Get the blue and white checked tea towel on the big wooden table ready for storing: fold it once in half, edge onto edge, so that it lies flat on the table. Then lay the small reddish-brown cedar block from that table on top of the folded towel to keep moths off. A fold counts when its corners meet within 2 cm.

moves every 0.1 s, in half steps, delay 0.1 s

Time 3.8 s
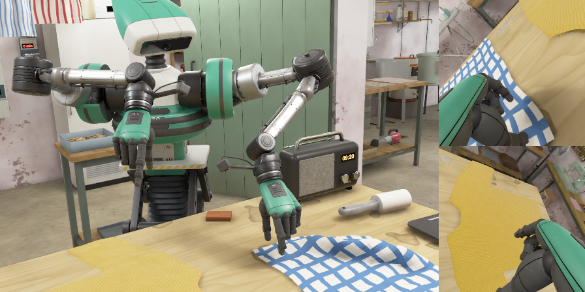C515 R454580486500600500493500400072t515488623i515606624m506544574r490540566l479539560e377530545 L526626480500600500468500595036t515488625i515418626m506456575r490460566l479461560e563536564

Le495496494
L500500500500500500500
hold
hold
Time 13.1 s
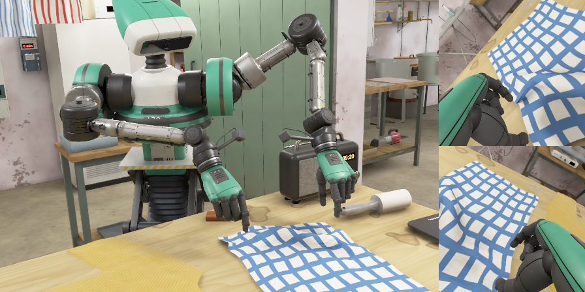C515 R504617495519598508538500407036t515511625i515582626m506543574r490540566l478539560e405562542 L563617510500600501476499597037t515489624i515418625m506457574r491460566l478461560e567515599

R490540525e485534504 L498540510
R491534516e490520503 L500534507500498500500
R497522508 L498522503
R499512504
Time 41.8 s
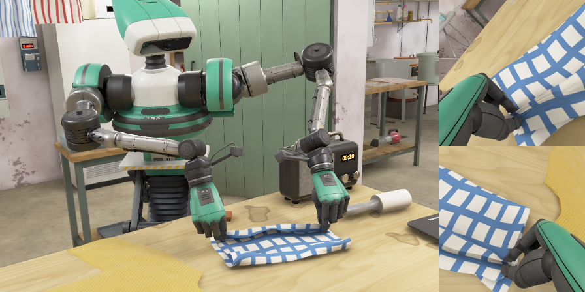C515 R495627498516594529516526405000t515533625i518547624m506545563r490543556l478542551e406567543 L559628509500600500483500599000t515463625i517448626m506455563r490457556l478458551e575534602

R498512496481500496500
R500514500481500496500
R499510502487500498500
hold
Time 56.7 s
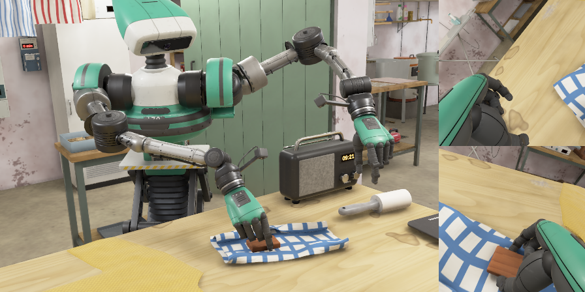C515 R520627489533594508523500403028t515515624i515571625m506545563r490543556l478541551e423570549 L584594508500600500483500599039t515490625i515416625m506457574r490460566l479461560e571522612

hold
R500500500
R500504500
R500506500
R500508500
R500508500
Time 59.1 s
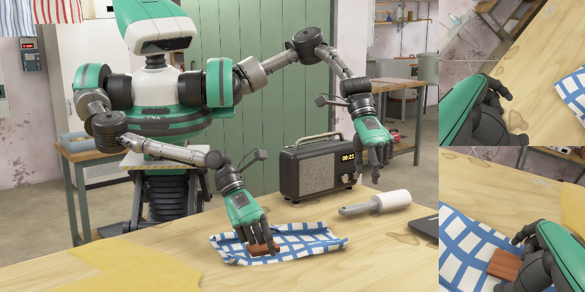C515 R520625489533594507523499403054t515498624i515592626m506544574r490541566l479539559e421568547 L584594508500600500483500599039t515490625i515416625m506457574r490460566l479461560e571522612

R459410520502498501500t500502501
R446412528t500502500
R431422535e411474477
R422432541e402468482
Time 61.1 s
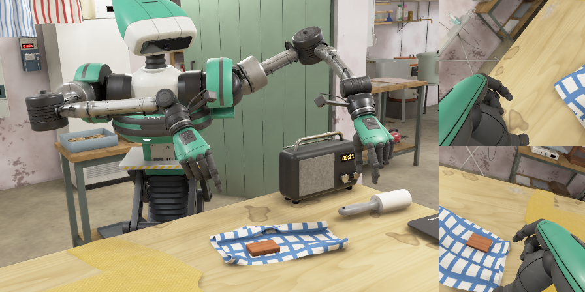C515 R491592504534594508524500403055t515499624i515595626m506544574r490541566l479539559e385553541 L584594508500600500483500599039t515490625i515416625m506457574r490460566l479461560e571522612

done
